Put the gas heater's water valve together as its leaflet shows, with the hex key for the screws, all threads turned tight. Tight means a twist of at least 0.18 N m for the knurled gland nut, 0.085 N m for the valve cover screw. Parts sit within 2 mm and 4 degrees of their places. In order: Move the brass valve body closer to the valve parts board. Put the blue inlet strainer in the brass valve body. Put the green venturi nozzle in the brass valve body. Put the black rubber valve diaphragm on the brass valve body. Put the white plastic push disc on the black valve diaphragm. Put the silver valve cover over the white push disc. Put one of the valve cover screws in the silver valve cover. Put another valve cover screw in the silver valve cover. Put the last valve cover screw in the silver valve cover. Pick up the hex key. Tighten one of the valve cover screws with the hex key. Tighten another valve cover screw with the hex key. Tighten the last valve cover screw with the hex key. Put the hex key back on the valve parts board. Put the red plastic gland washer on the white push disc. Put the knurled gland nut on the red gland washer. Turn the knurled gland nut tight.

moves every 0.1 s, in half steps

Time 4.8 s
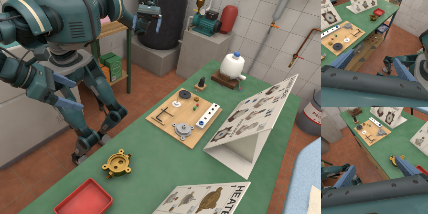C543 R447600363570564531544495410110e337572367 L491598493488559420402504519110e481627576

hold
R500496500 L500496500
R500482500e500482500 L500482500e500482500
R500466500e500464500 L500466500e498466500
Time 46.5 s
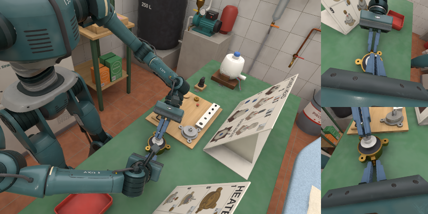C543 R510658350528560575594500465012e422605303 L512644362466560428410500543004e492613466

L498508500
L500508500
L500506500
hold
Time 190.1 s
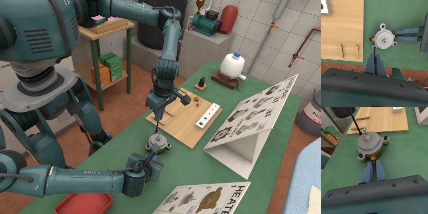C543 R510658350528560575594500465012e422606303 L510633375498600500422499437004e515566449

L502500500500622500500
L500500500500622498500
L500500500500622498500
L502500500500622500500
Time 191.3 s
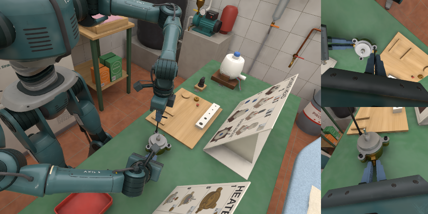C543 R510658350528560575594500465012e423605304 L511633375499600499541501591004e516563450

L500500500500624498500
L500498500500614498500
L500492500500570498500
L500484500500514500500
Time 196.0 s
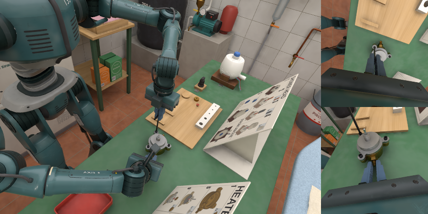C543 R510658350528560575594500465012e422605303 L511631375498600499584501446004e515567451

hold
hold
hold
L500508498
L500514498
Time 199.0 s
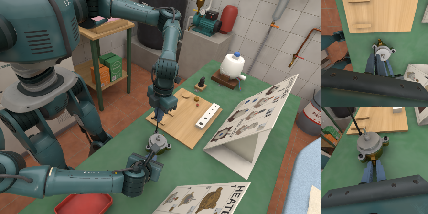C543 R510658350528560575594500465012e422606303 L510633375498600498552500414004e515567451

L500500500502622500500
L500500502500622498500
L500500502500622498500
L500500502500622500500
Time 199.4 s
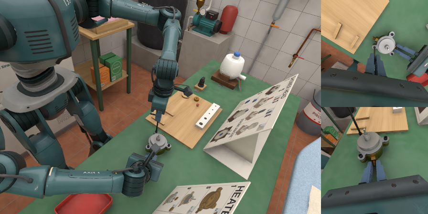C543 R510658350528560575594500465012e422606303 L510633375498600499467499406004e516566450

L500500500502622500500
L500500500500622500500
L500500500500622500500e500490496
L500500500500622500500
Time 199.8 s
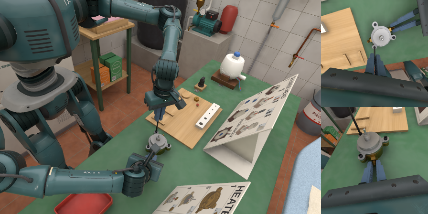C543 R510658350528560575594500465012e422605303 L510633375498600501406498466004e516565449

L500500500500622500500
L500500500500622500500
L500500500500622500500
L500500500500624500500
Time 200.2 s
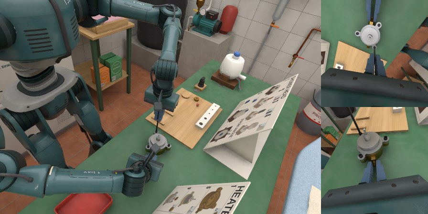C543 R510658350528560575594500465012e422605303 L510633375499600501415499552004e516564449

L500500500500624500500
L500500500500622500500
L502500500502622500500
L502500500502622500500
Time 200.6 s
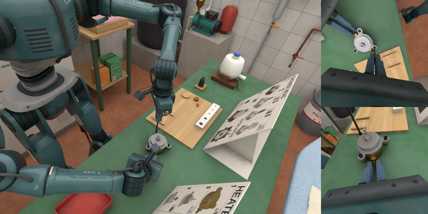C543 R510658350528560575594500465012e422605303 L511633375500600500487500599004e516563449

L502500500502622500500e500492502
Re498502498 L500500500500622500500
L500500500500622500500e500492502
Re498504498 L500500500500622500500
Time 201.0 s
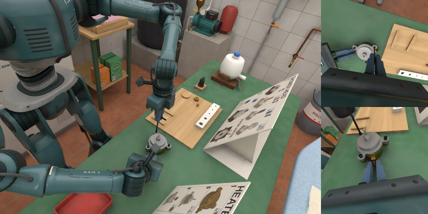C543 R510658350528560574594500465012e422605303 L511633375499600499569501573004e516563449

L500498500502614500500e500492502
Re498506496 L500492500502570498500
L500484500500514498500e502484500
Re498504496 L500488500500450500500
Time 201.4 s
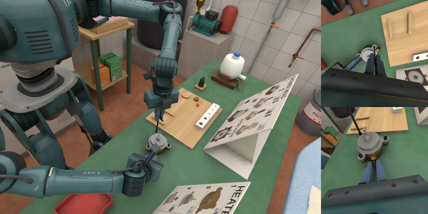C543 R510658350528560575594500465012e422606303 L511631375500600499590501545004e516561449

L500492500500404500500
L500500500500384500500
L500502502500380500500
L500500500498378500500
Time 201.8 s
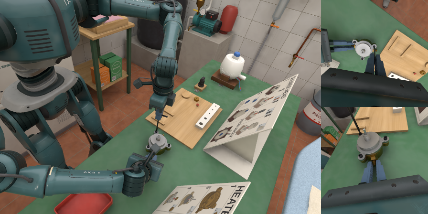C543 R510658350528560574594500465012e422605303 L511631375500600500527500596004e516560449

L500500500498378500500
L500500502500380500500
L500500502500380502500
L498500500498378500500
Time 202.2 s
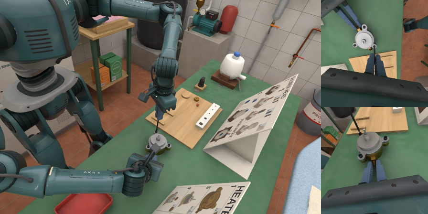C543 R510658350528560574594500465012e422605303 L511631375499600501443499582004e516561449

L498500500500378500500
L498500500500378500500
L500500498500378500500
L500500500500378500500e500500500
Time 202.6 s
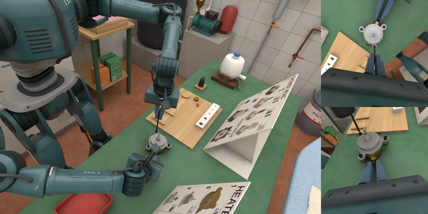C543 R510658350528560575594500465012e422605303 L511631375498600501400498508004e516563449

L500500500500380500500
L500500500500380500500
L500500498500378500500
L498500498500378500500
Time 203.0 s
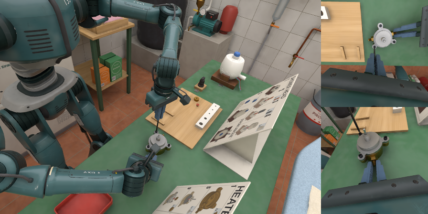C543 R510658350528560575594500465012e422605303 L510631375497600500431498428004e516564449

L498500500500378500500
L500500500500378500500e500498504
L502498500500378500500
L500498498500378500500
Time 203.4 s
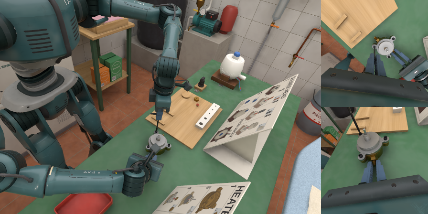C543 R510658350528560575594500465012e422605303 L510631375497600499512499401004e516564450

L500500500500380500500
L500502500500380500500
L500504500500386500500
L500508500500426500500
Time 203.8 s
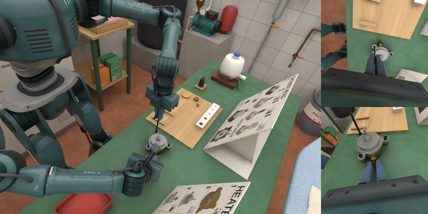C543 R510658350528560575594500465012e422605303 L510631375498600498581500442004e516566450

L500508500
L500508500500496500500
L500506500
hold
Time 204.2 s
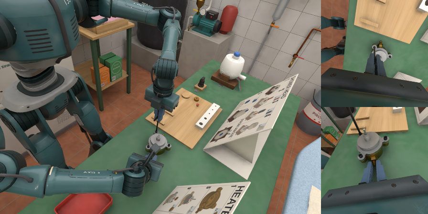C543 R510658350528560575594500465012e422605303 L510633375498600498584500446004e515567450

L500502500
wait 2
L500500500500548500500e502488498
L500500500500598500500
L500500500500620498500
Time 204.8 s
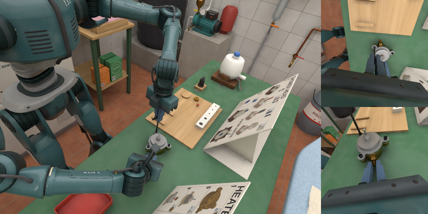C543 R510658350528560575594500465012e422606303 L510633375497600498561500421004e516565450

L500500500500622498500
L500500500500622498500
L500500500500622500500
L500500500500622500500
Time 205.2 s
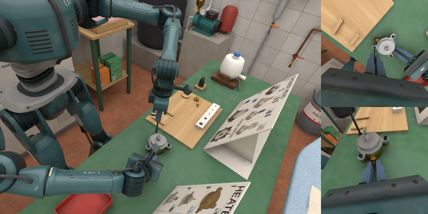C543 R510658350528560575594500465012e422606303 L510633375497600499477499403004e516565450

L500500502500622500500
L500500502500622498500e500492498
L500500500500622498500
L500500500500622500500
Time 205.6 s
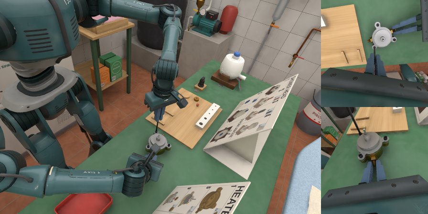C543 R510658350528560575594500465012e422605303 L510633375498600500410498456004e516564449

L500500500500622500500
L500500500500622500500
L500500500500624500500
L500500500502624500500
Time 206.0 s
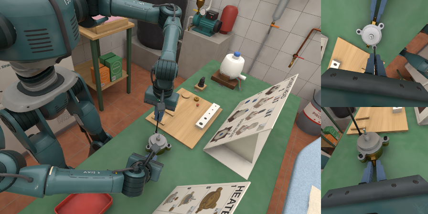C543 R510658350528560575594500465012e422605303 L510633375499600500409499542004e516563449

L500500500502622500500e500492496
L500500500500622500500
L502500500500622500500
L500500500500622500500
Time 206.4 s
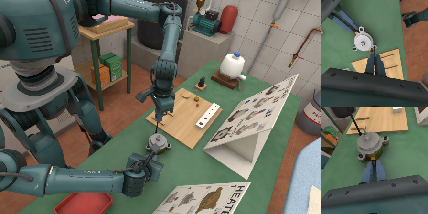C543 R510658350528560575594500465012e422605303 L510633375500600500476500597004e516562449

L500500500502622500500
L500500500502622500500
L500500500500622500500
L500500500500622500500
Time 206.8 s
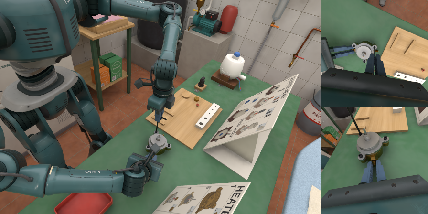C543 R510658350528560575594500465012e422605303 L511633375500600499560501580004e516562449

L500498500500614500500
L500492500502570500500
L500484500502514500500e502482500
L500486500500450500500
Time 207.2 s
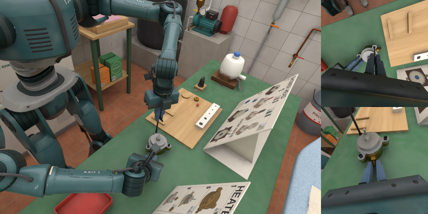C543 R510658350528560575594500465012e422605303 L511632375499600499591501541004e516560449

L500494500500404500500
L500498502500384500500
L500502500500380500500
L500502500500380500500
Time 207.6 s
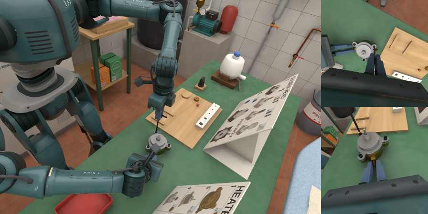C543 R510658350528560575594500465012e422606303 L511631375500600500537500593004e516560449

L500500500500380500500
L500500500498378500500
L500500500498378500500
L498500500500378500500e500494496
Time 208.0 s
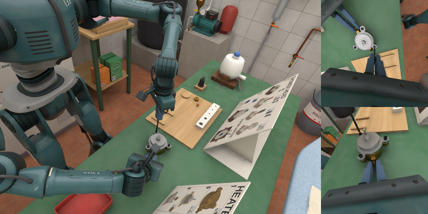C543 R510658350528560575594500465012e422606303 L511631375499600500452499588004e516562449

L498500500500378500500
L500500500500378500500
L500500502500380500500
L500500500500380500500
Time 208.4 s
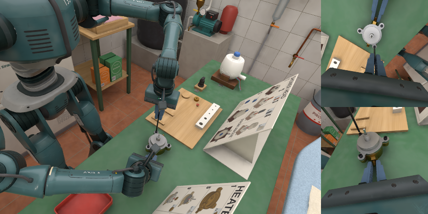C543 R510658350528560575594500465012e422605303 L511631375498600501402498519004e516561449

L498500498500378500500
L500500500500378500500
L500500500500378500500
L500500500500378500500e500500502
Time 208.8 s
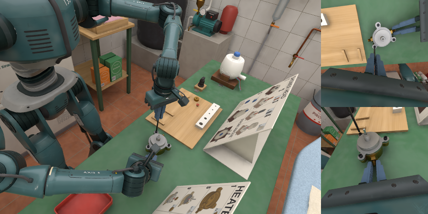C543 R510658350528560575594500465012e422605303 L510631375497600500423498436004e516563449

L500500498500378500500
L500498498500380500500
L500500500500380500500
L500500500500378500500e500500504
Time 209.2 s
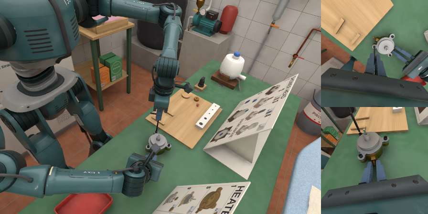C543 R510658350528560575594500465012e422605303 L510631375498600499500499400004e516563450

L500500500500378500500
L500502500500378500500
L500504500500386500500
L500506500500428500500
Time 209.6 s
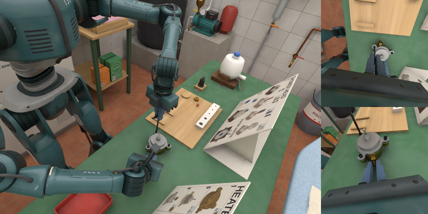C543 R510658350528560575594500465012e422605303 L510631375498600499577500436004e516564450

L500508500500472500500
L500508500
L500506500
hold
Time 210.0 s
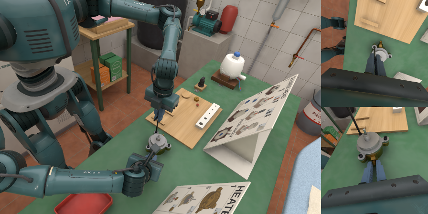C543 R510658350528560575594500465012e422605303 L510633375498600498584501446004e516565450

L500504500
hold
hold
L500500500500550500500
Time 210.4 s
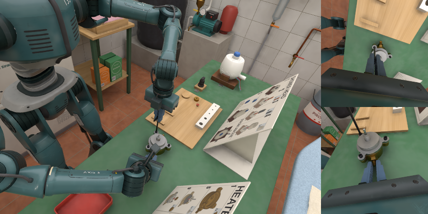C543 R510658350528560575594500465012e422605303 L510633375498600498584500446004e516565450

L500500500500600500500e500492500
L500500500500620500500
L500500500500620500500
L500500500500622498500
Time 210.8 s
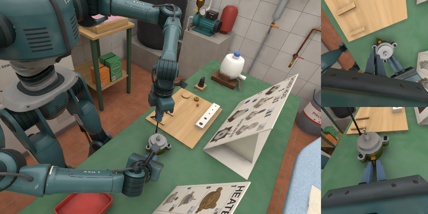C543 R510658350528560575594500465012e423605303 L510633375497600499521500402004e516564450

L500500500500622498500
L500500502500622500500
L500500502500622500500
L500500502500622500500
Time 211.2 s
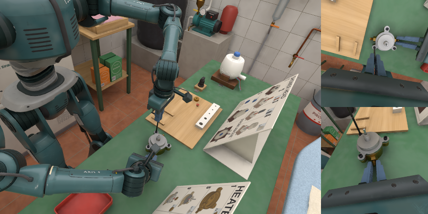C543 R510658350528560575594500465012e422605303 L510633375497600500438498422004e516564449

L500500500500622500500e502490496
Re498504496 L500500500502622500500
L500500500500622498500
L500500502500622500500
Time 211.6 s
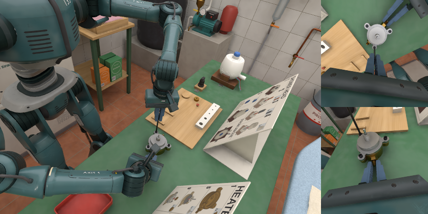C543 R510658350528560575594500465012e422605303 L510633375498600501400498499004e516561448

L500500502500622500500
L502500500502624500500
L502500500502624500500
L502500500502622500500
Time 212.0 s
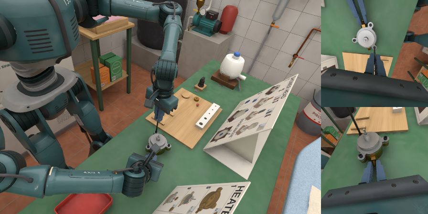C543 R510658350528560575594500465012e422605303 L510633375499600501437499578004e516561448

L500500500500622498500
L500500500500622498500
L500500500500622500500
L502500500502622500500
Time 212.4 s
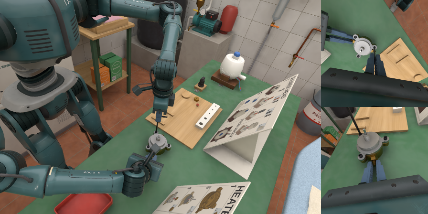C543 R510658350528560575594500465012e422605303 L510633375500600499520501598004e516561449

L500500500502622500500
L500500500502622498500e500492498
L500498500500614500500
L500492500500570500500
